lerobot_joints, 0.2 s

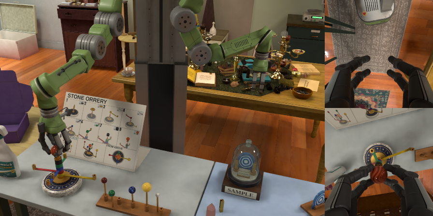R joints 15 16 44 28 34 -106 -45, 577 -331 160, 0 0 -100, 44 90 0, 19, tips 19 -18 145, 18 18 145, -18 16 144, -18 -17 144. L joints 102 -33 49 93 127 139 14, 23 479 195, 0 0 -100, -98 18 0, 40, tips 18 28 147, 18 -28 147, -18 -28 147, -18 28 146. Torso joints 814. Base. Camera 1533 123 847, -88 -6 -46, -7 100 0
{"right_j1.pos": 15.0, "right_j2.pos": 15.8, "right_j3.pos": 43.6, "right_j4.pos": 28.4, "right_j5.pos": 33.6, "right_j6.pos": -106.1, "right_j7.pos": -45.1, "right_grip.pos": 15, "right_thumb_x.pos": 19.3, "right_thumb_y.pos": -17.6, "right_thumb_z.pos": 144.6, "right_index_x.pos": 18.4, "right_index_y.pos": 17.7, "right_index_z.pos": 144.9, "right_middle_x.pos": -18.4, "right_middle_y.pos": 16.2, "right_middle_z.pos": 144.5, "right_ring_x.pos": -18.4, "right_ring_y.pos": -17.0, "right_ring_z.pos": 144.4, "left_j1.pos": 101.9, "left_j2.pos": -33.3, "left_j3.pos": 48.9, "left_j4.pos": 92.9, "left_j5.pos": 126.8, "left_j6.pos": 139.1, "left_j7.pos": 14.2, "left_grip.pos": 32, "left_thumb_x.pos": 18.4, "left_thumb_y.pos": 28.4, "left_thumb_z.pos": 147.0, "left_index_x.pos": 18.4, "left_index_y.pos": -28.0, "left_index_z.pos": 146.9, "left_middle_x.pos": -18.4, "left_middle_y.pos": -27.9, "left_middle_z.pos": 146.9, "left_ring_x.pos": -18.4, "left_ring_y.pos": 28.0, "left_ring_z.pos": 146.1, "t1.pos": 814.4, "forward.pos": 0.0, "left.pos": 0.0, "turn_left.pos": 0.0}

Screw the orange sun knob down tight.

{"right_j1.pos": 14.9, "right_j2.pos": 15.5, "right_j3.pos": 46.3, "right_j4.pos": 24.8, "right_j5.pos": 32.8, "right_j6.pos": -104.6, "right_j7.pos": -19.2, "right_grip.pos": 4, "right_thumb_x.pos": 18.1, "right_thumb_y.pos": 10.1, "right_thumb_z.pos": 129.8, "right_index_x.pos": 18.4, "right_index_y.pos": -23.3, "right_index_z.pos": 119.0, "right_middle_x.pos": -18.4, "right_middle_y.pos": -22.1, "right_middle_z.pos": 120.7, "right_ring_x.pos": -18.4, "right_ring_y.pos": 20.8, "right_ring_z.pos": 121.5, "left_j1.pos": 101.9, "left_j2.pos": -33.3, "left_j3.pos": 48.8, "left_j4.pos": 92.8, "left_j5.pos": 126.8, "left_j6.pos": 139.1, "left_j7.pos": 14.2, "left_grip.pos": 32, "left_thumb_x.pos": 18.4, "left_thumb_y.pos": 28.4, "left_thumb_z.pos": 147.0, "left_index_x.pos": 18.4, "left_index_y.pos": -28.5, "left_index_z.pos": 146.2, "left_middle_x.pos": -18.4, "left_middle_y.pos": -28.5, "left_middle_z.pos": 146.2, "left_ring_x.pos": -18.4, "left_ring_y.pos": 28.3, "left_ring_z.pos": 146.2, "t1.pos": 814.5, "forward.pos": 0.0, "left.pos": -0.1, "turn_left.pos": 0.0}
